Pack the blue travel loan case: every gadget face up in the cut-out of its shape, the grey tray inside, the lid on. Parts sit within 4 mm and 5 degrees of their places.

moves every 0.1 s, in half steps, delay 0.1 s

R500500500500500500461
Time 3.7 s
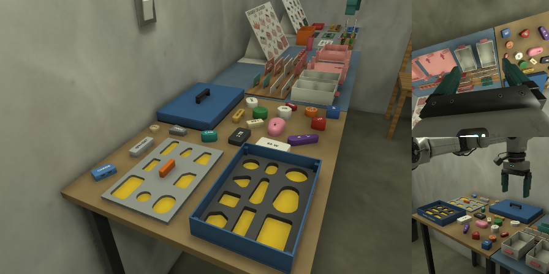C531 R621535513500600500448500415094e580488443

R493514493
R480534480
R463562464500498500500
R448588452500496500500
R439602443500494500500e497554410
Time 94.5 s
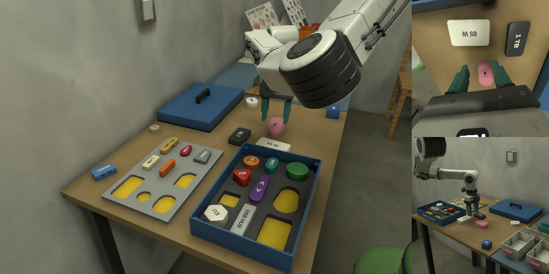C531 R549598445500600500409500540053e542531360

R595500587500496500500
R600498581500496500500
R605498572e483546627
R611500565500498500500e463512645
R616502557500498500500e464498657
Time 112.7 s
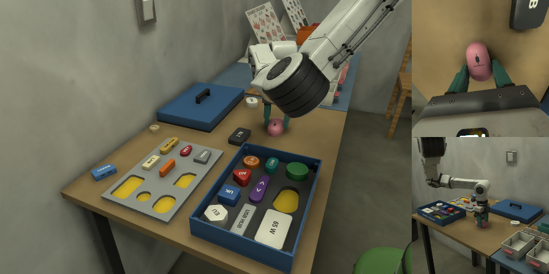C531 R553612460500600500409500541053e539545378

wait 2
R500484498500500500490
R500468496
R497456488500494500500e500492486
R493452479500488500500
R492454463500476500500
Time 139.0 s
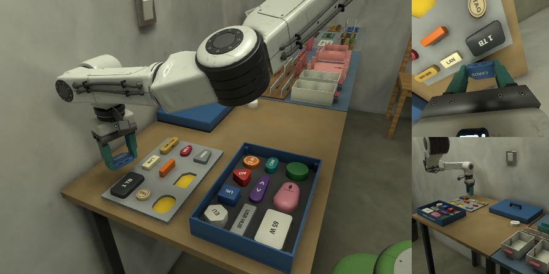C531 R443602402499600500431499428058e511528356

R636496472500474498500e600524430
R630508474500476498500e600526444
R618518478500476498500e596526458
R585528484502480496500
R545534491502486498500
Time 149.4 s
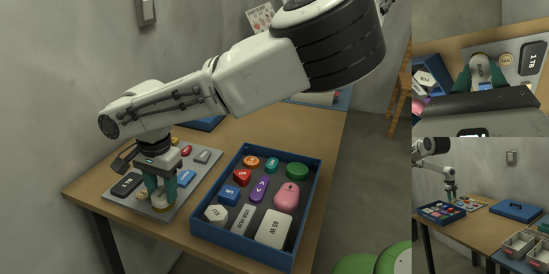C531 R470607374499600500411499546042e531512331

R502500500
R500506500
R500514500
R500518500
R500518500
R500514500
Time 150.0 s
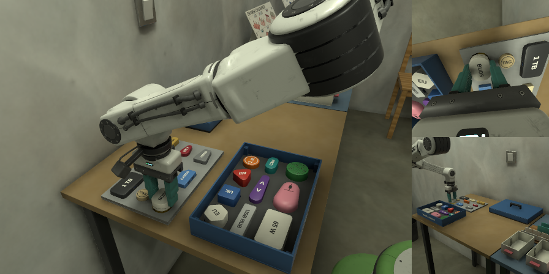C531 R470610374499600500411499546042e531514331

R500510500
hold
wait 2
R500500502500500500510
R500500502500500500506
hold
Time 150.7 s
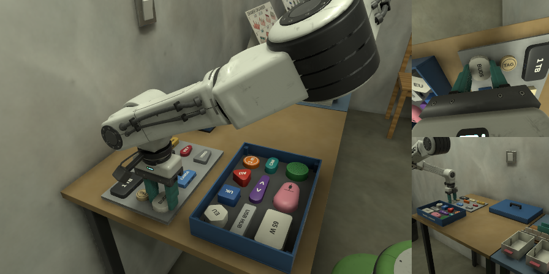C531 R470612374499600500411499546042e530515332

hold
hold
hold
hold
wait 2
R500476500
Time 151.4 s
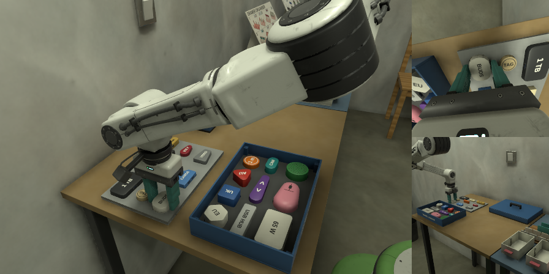C531 R470612374499600500411499546048e530515332

R501452506
R500438518
R497438539500500500477
R494460571e460478519
R491486596
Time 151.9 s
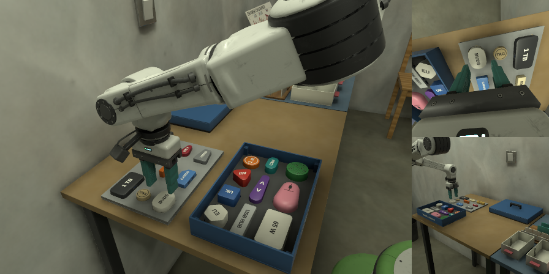C531 R470601378499600500411499546048e529509331

R492508602500500498500
R495518589
R497526561
R498526532
R499516512
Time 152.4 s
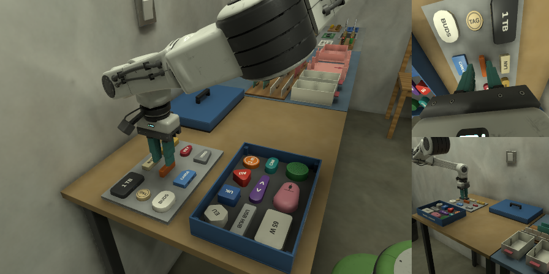C531 R468602401500600500411500546025e516513341

hold
R500500500
hold
R500502500
R500516500
R500530500
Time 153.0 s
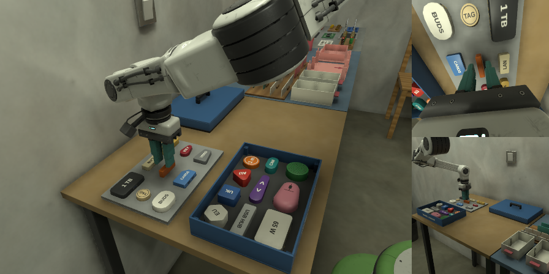C531 R467605402500600500411500546025e515514343

R500532500
R500526500500500500482
R500516500e497504506
R500508500
hold
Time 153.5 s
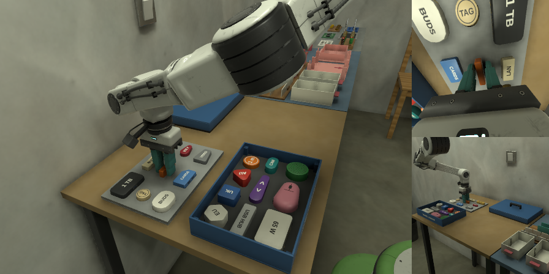C531 R467612402500600500411500546025e515518345

hold
hold
hold
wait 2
R502478500
R508456499
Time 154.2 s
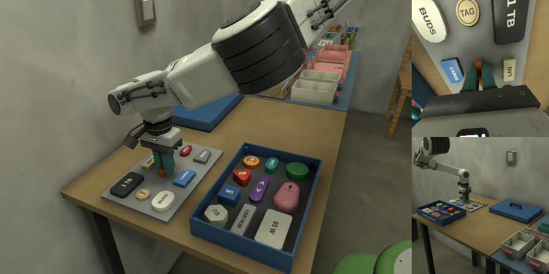C531 R467612402500600500411500546014e515518345

R521430491
R540416481
R565426468e548448444
R586450458e563454440
R599472452
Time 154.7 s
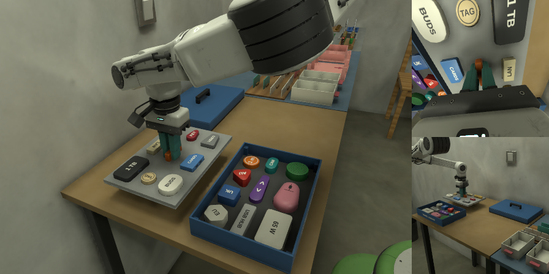C531 R476596398500600500411500546014e521508336

R601486450
R603496449
R603498449
R603500451
R599500452
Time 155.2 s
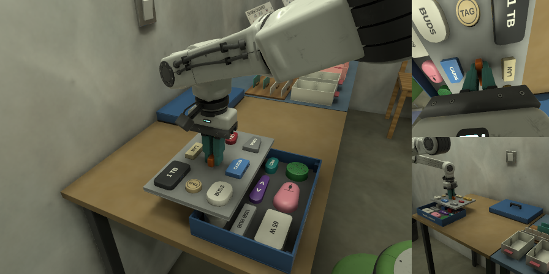C531 R503593385500600500411500546014e545502322

R588502457
R574504463
R553508475
R532510484
R515506492500502500500
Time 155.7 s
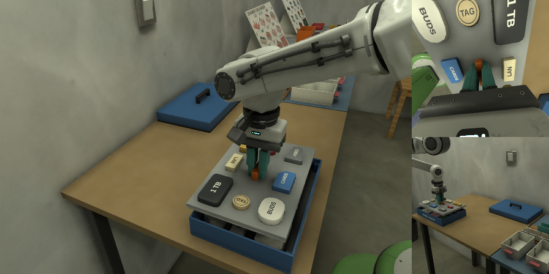C531 R524595375500600500411500546014e568497316

hold
R500496502500500500500
hold
hold
R498500500
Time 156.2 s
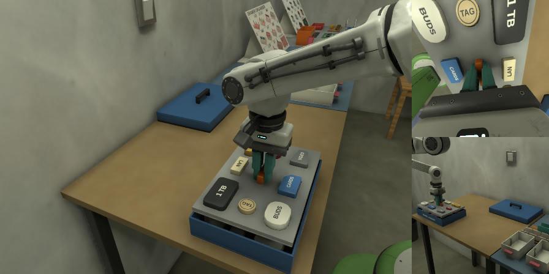C531 R526596374500600500411500546014e569497316

R498504500
R500508500
R500512500
R500514500
R500514500
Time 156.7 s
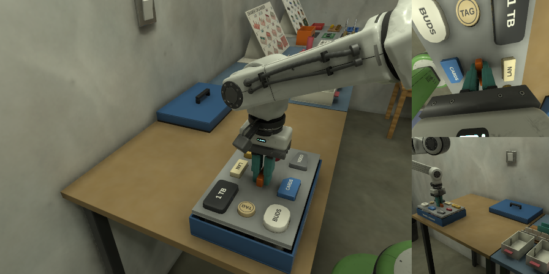C531 R526598374500600500411500546014e569498316

R500510500
R500506500
hold
hold
R500500500500500500510
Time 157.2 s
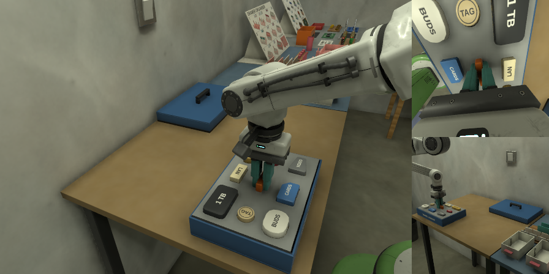C531 R526601374500600500411500546014e568501317

R500500500500500500508
hold
hold
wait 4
R500472500
R498446504
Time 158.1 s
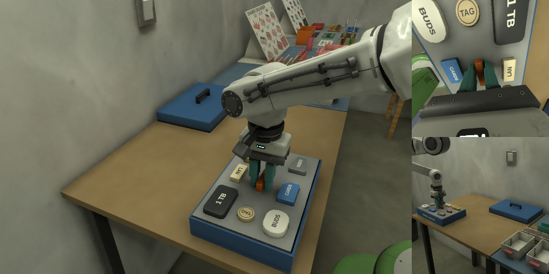C531 R526602374500600500411500546022e568501317

R496440515
R490450531500500500506
R480470569
R468490605
R463500625
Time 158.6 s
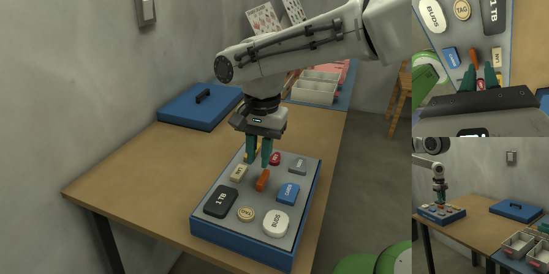C531 R523589382500600500411500546022e561496317

R461500630
R463500631
R463500631
R466500633
R468500633
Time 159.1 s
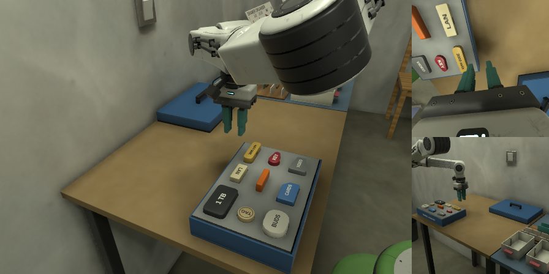C531 R513589416500600500411500546028e525515336

R468500633
R468498633
R470498633
R470500633
R470500633
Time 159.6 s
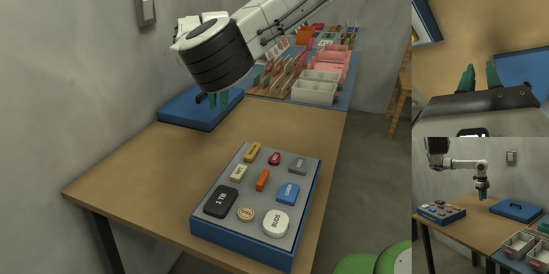C531 R504589452501600500411501546028e501526369

R470500633
R470502633
R470506633
R471514624e492490620
R473520608
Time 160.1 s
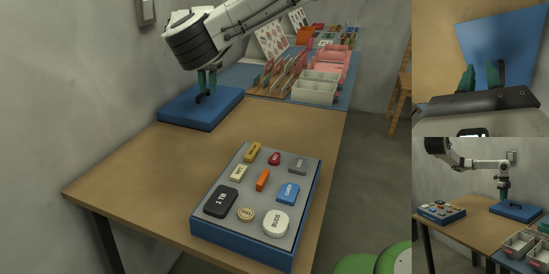C531 R496590488501600499411501546028e492528405

R479526575502500504500
R487528540
R490518515
hold
R498500500
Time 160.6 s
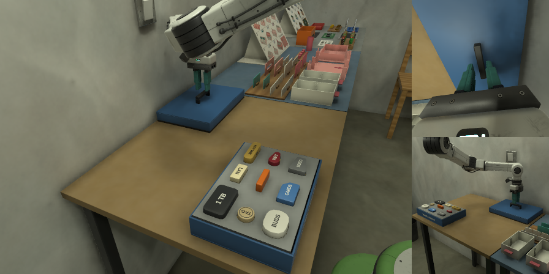C531 R492596505500600500411500546028e493528423

hold
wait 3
R500498498
hold
hold
hold
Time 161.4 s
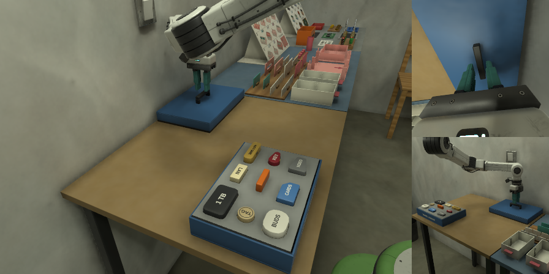C531 R491596505499600500411499546028e493528422

R500514498
R500530496
R500534496
R500526498500500500481
R500516500
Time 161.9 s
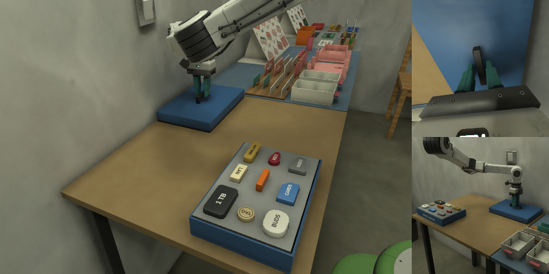C531 R491602504500600500411500546028e494530422

R500508500
hold
hold
hold
hold
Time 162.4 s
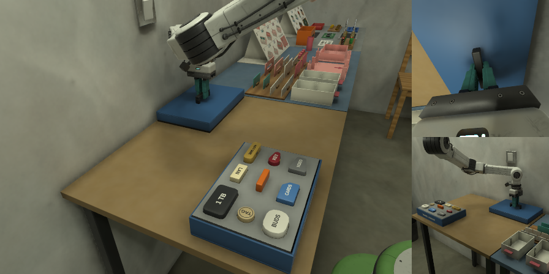C531 R491603504500600500411500546016e495531422

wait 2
R507482493
R516464482
R528446462e483480460
R538436443
R540436427
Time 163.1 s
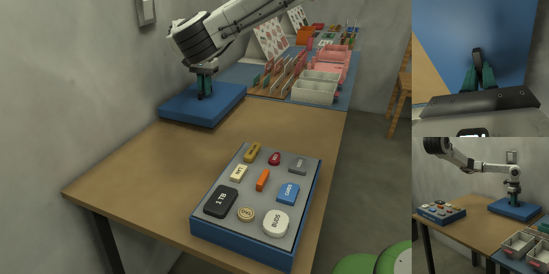C531 R495597500499600500411499546016e493529418

R538444415
R531456404
R524464396
R517472393e512486396
R513478392e519484393
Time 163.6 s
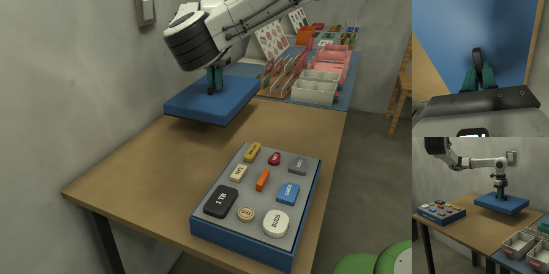C531 R503584477499600501411499546016e492527395

R511482390e529484390
R511486390e537484389
R509490388e547482388
R511492388e557478388
R513492390e565472389
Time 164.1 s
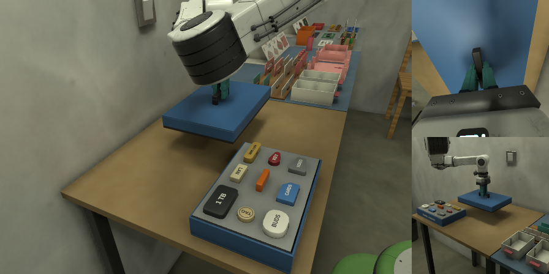C531 R507580448499600500411499546016e501523365

R515494389
R519496391
R521496391
R523496392
R526498394
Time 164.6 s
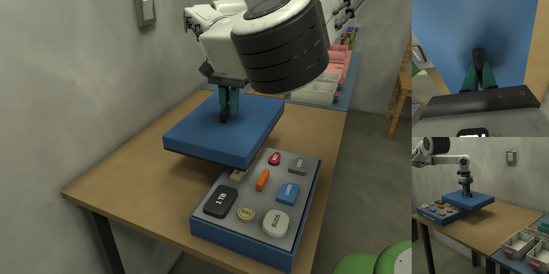C531 R511579418499600500412499547016e524515336

R530500394
R534500395
R536502397
R539508403
R536516415
